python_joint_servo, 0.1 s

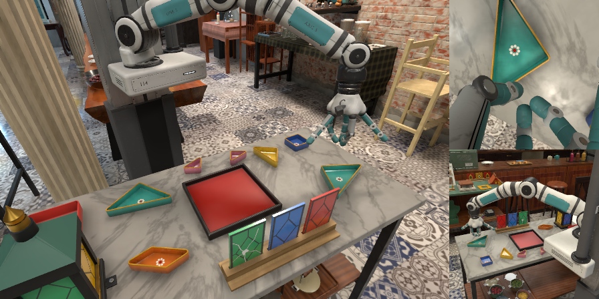R joints -33 65 54 -12 58 -105, 691 362 124, 14 -11 -98, -79 58 -18, 14, tips 0 -15 146, 113 -36 129, 9 12 146, -9 12 146, -113 -36 129. Torso joints 736. Camera 1005 -320 540, -68 49 -55, 60 80 -4
arm.servo_j([-0.578, 1.135, 0.945, -0.201, 1.007, -1.826])
arm.gripper.move(0.014)
arm.move_thumb(0.000, -0.015, 0.146)
arm.move_index(0.113, -0.036, 0.129)
arm.move_middle(0.009, 0.012, 0.146)
arm.move_ring(-0.009, 0.012, 0.146)
arm.move_little(-0.113, -0.036, 0.129)
torso.move(0.736)

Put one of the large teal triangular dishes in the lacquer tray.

arm.servo_j([-0.578, 1.133, 0.944, -0.201, 1.010, -1.827])
torso.move(0.714)
